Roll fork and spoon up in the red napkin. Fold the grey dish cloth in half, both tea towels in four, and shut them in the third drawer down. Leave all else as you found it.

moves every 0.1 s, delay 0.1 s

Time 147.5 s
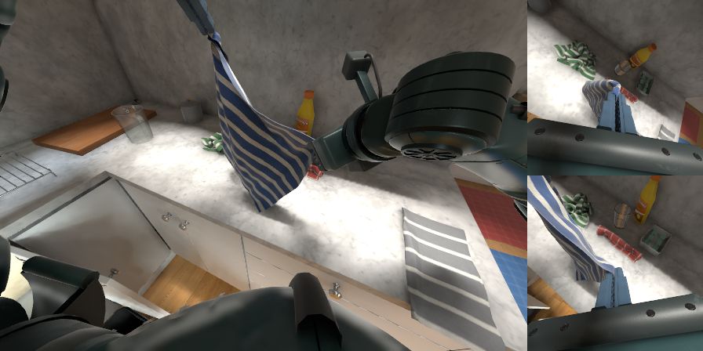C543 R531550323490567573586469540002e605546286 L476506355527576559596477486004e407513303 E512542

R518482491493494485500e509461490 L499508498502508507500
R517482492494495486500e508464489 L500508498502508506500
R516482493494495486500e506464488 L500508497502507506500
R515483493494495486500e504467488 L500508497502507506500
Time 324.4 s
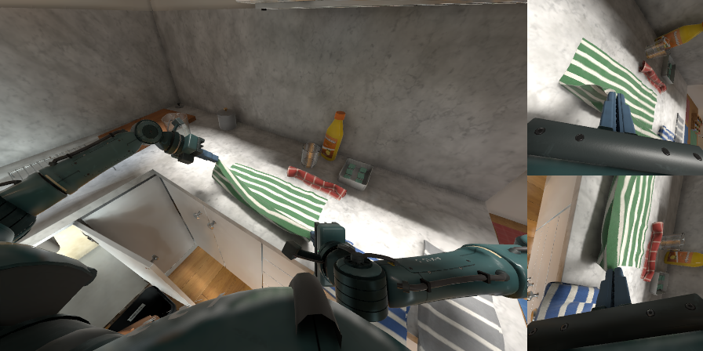C543 R534608307498570572498428569001e610569275 L459595371564567537577444469002e387564285 E512542

R494512492498500500500 L488520487495499498500
R494512492 L489519487495499498500
R494512492499501500500 L489519486495499498500
R495511492499501500500 L490519486495500497500
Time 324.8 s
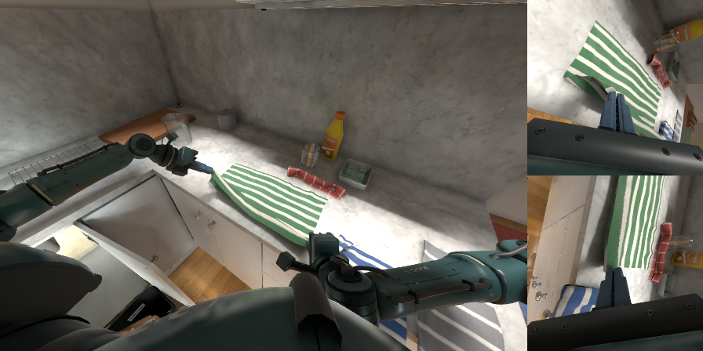C543 R532613304499571571498429571001e607574275 L454604365566567533575439474002e384564280 E512542

R495511492498500500500 L490518487496500498500
R495511493 L490518487496499498500
R495511493499500501500 L490518487496499498500
R495510492498500501500 L490518487495500498500
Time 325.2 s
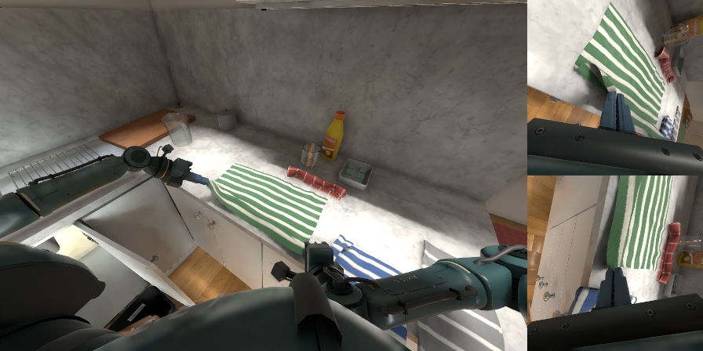C543 R529618300499572569498431572001e604578274 L450613359568567529573435479002e381563274 E512542

R495510493 L491518488495500498500
R496510494 L491517488496499498500
R496510494499500500500e494504502 L491517488496499499500e496496494
R495509493498500500500e494504502 L490517487496500499500
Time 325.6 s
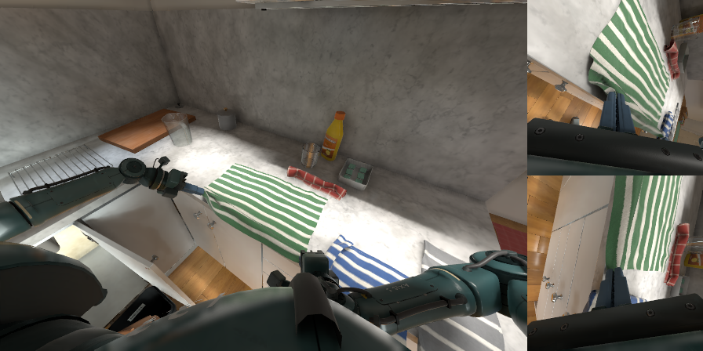C543 R528622297498573568499432573001e603581274 L446619354570567526571432483002e380564272 E512542

R496508494 L491516489496500498500
R498506496 L495510493
L499503497
R500500500
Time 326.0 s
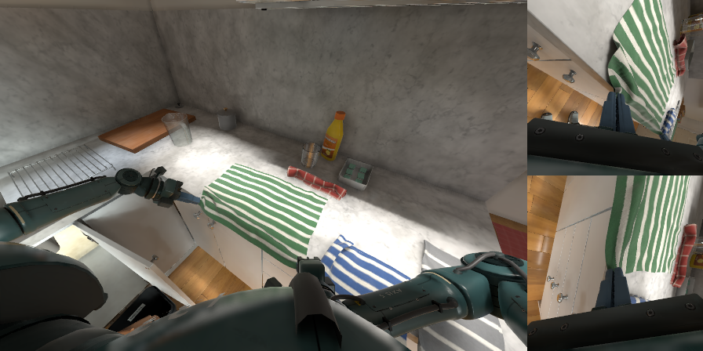C543 R526625295499574567498433574001e601582274 L443625350571566523570430487002e380563271 E512542

L500500500
hold
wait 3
R500500500500500500525 L500500500500500500524
hold
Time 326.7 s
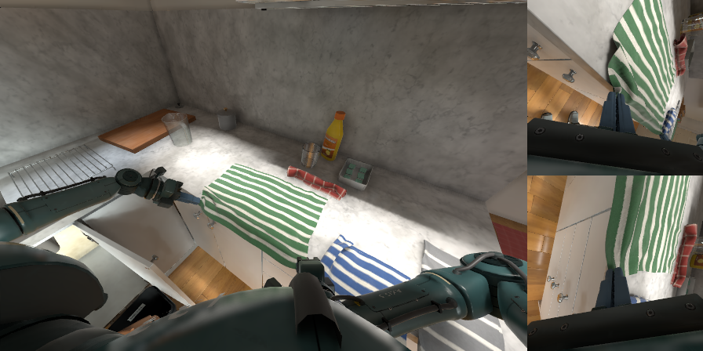C543 R526625295498574567498433574001e601582274 L443625349571566523570430487002e379563270 E512542

hold
hold
hold
hold
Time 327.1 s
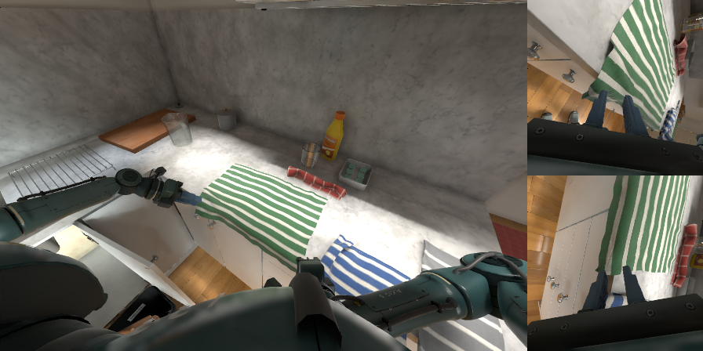C543 R526625295498574567498433574026e601582274 L443625349571566523570430487026e379563270 E512542

hold
hold
hold
hold
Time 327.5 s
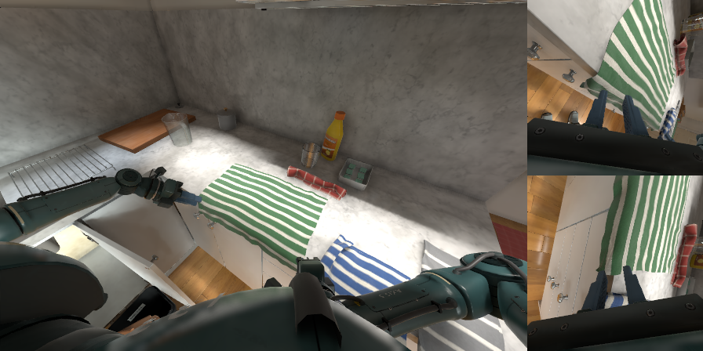C543 R526625295498574567498433574026e601582274 L443625349571566523570430487026e379563270 E512542

hold
hold
hold
R500500495496500500504 L490494497501501503504
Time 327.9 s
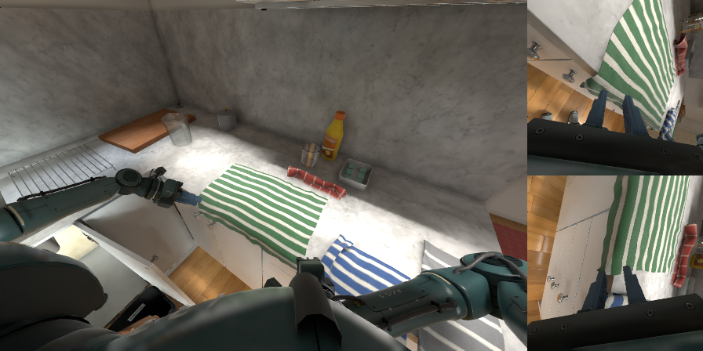C543 R526625295498574567498433574026e601582274 L443625349571566523570430487026e379563270 E512542

R499499491492500500500 L481488495501503505500
R499497489491500499500 L482486495502504506500
R499495491491499500500 L490487497502505507500
R499493494490499500500 L498486498502506509500
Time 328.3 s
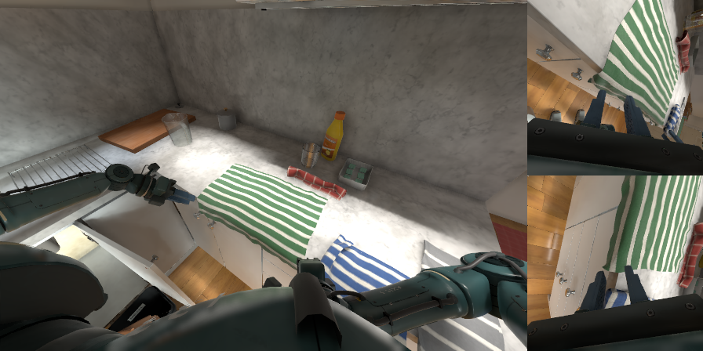C543 R526625292499580560498440580030e600582274 L437621348568570522573434483030e377558269 E512542

R500491496490499500500 L505485497501506511500
R501484501491497500500 L511484496501507512500
R502477506492495499500 L516483495502507512500
R504472512492494499500 L521483495502508512500
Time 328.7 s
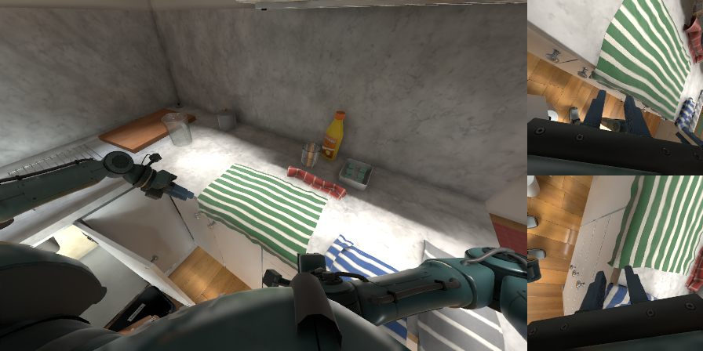C543 R526619291498588547495453588030e602578277 L440614346557581517581448474030e377555270 E512542

R505471516492494499500 L525484494502508513500
R507477520494493500500 L528488493502508514500
R507484521496493500500 L529491493503509515500
R508490523497494500500 L529494493503508513500
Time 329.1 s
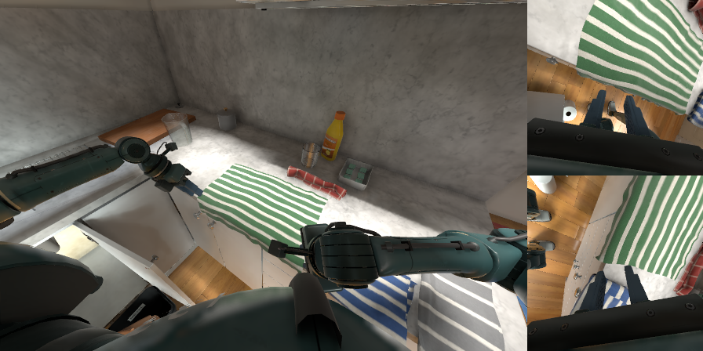C543 R528609297495592538486462591030e605570279 L449609344543589514586464464030e380558276 E512542

R507492525498495500500 L529496494502507510500
R508494527498495499500 L531498493502507509500
R508495528498495499500 L532498493502507508500
R509496529499495500500 L532499494502506508500
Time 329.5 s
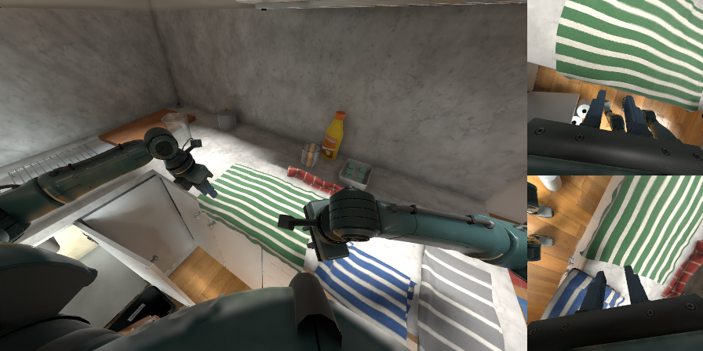C543 R531605309493594533477466591030e609564278 L463607341528595513586482452030e391565289 E512542

R509497529499495500500 L532499494502506508500
R509497529499495500500 L532499494502505507500e528505524
R508497528499496500500 L530499494501505506500
R508498527499496500500 L529500494501505506500
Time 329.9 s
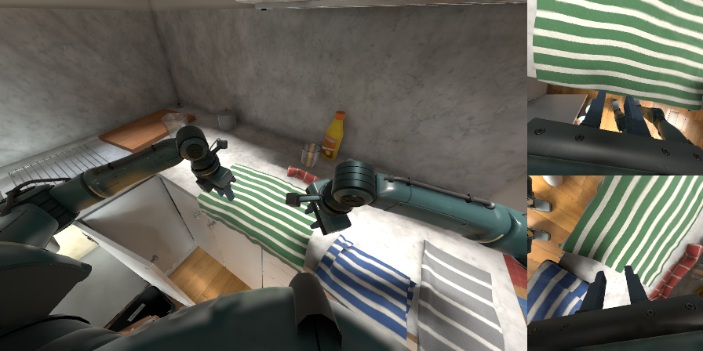C543 R534604320491595531471468590030e610562278 L475606339519597514583491445030e399568297 E512542

R507499526499496500500 L527500495501504506500
R507499526500497500500 L527500495501504506500
R507500523500497499500 L525500495501504505500
R505500515 L516500497
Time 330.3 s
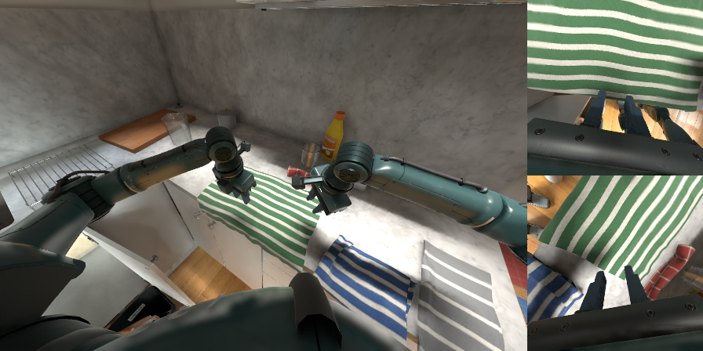C543 R537604331489595529466469589030e609560280 L487606337511598514580499440030e412570305 E512542

hold
hold
hold
B500500501
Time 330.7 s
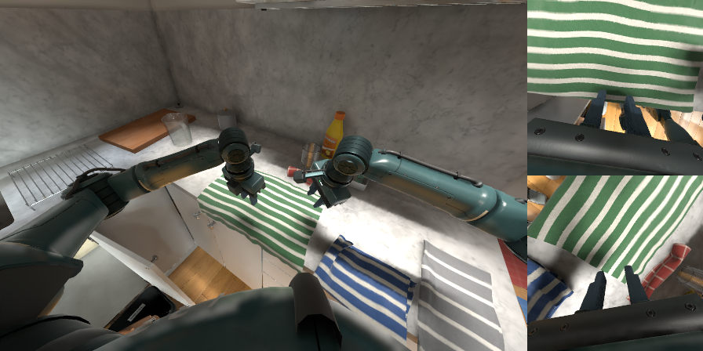C543 R538604335489595529465469588030e608560281 L491606336509599514579501438030e416570307 E512542

B500500511
B500500528
B500500543
L499500500 B500500547
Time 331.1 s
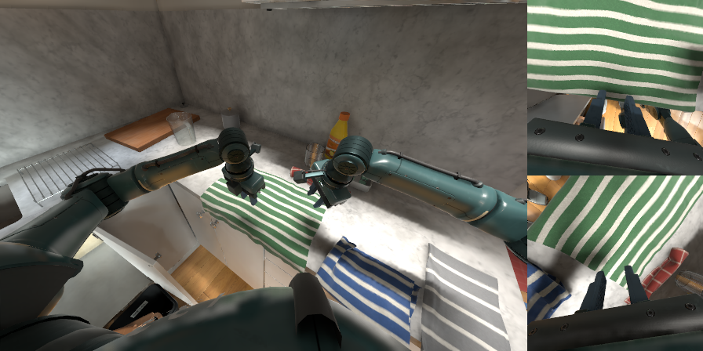C543 R538604335489595529465469588030e608560281 L491606336509599514579501438030e416570307 E512542

B500500539
B500500522
hold
hold
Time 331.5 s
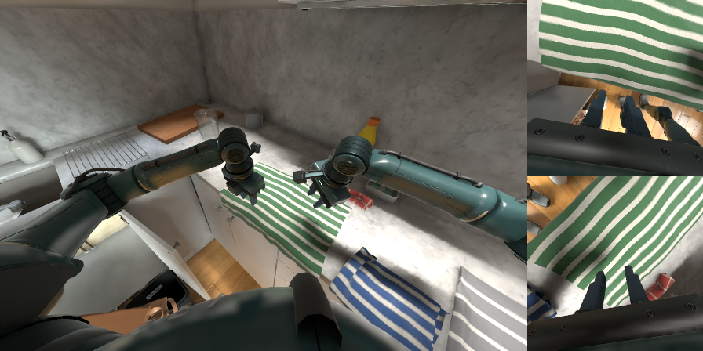C543 R538604335490595529465469588030e609560280 L491606336510598514579501438030e416570307 E512542

hold
hold
hold
R499500508500498498500 L502501500
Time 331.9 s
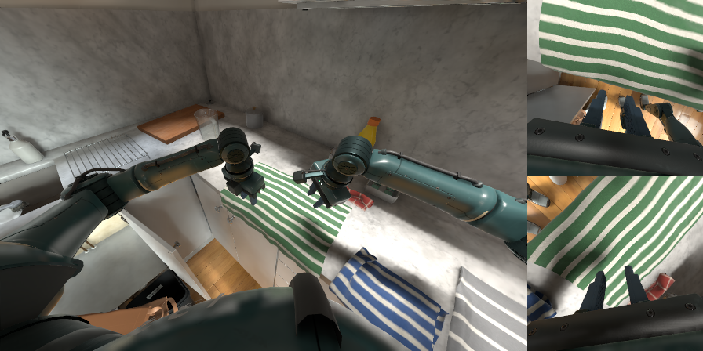C543 R538604335489595529465469588030e608560280 L491606336510599514579501438030e416570307 E512542

R498501516499496495500 L505503501
R496502522499495493500 L507504501499501499500
R496503526499494492500 L507505501
R497504532499493490500 L509507501
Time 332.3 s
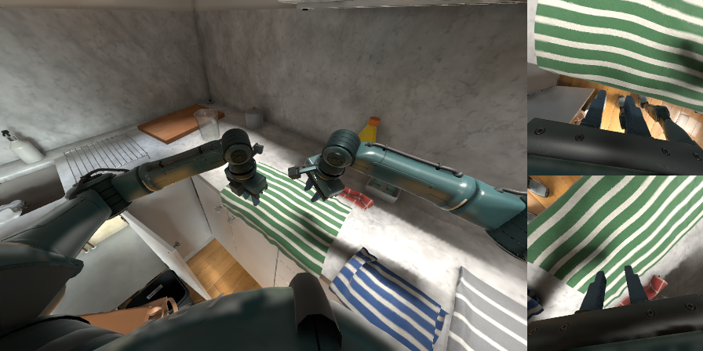C543 R537604344496596527456474586030e601558286 L494607337511599513578500438030e418571308 E512542

R497505536499492489500 L510508500500501499500
R497508539498490488500 L510510500
R497509540498489488500 L509510500
R497513538497487489500 L508511500
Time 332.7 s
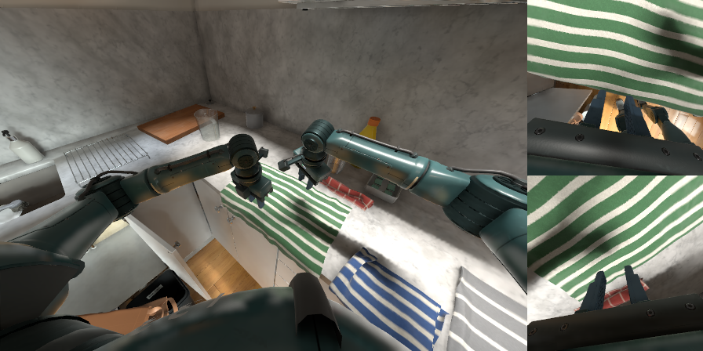C543 R535607357507597525443484580030e590555293 L497611337511598513578499437030e420573308 E512542

R498515534496486491500 L507510500
R499516529495488493500 L506510500
R500516524496490495500 L505509499
R500515520497491496500 L503507499
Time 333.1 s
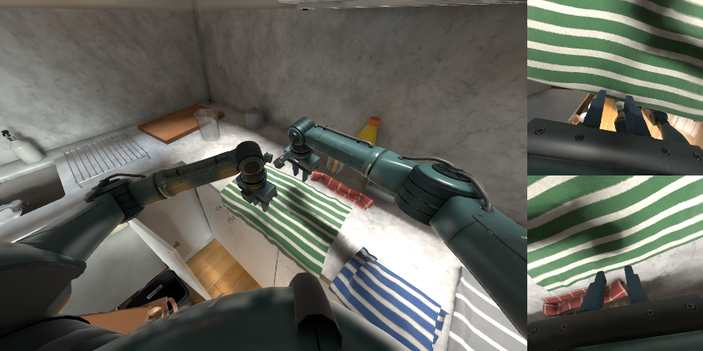C543 R534613371515597520428497569030e571554298 L500615337511598513578499437030e423575308 E512542

R500512515498493496500 L502505500
R500507508499496498500 L501503500
R500503503
hold
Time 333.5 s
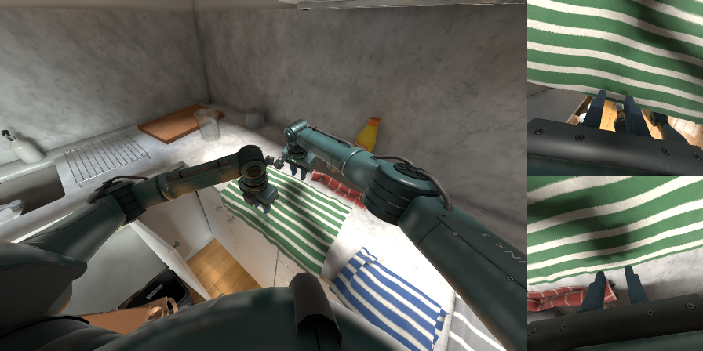C543 R534617376517597519422501563030e557554298 L501617336512598513578499437030e424576308 E512542

L501500500
R500501500 L500501500
R500506500 L500506499
R500512500500499499500 L501512499499499500500
R498520501 L502519498
